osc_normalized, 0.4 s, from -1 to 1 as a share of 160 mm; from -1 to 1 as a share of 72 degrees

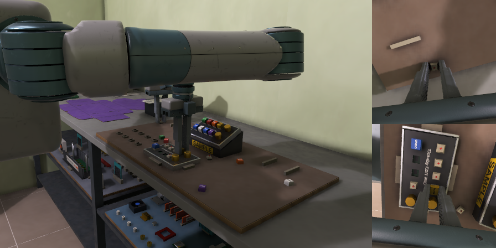R 507 -24 52, 0 0 -100, 100 1 0, 18. L 681 363 32, 0 0 -100, -99 15 0, 22. Base. Camera -46 -742 397, 60 75 -28, 79 -61 3

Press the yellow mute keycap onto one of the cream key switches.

[-0.002, 0.000, 0.001, 0.000, 0.000, 0.000, 0.57, 0.000, 0.000, 0.000, 0.000, 0.000, 0.000, 0.66, 0.000, 0.000, 0.000]
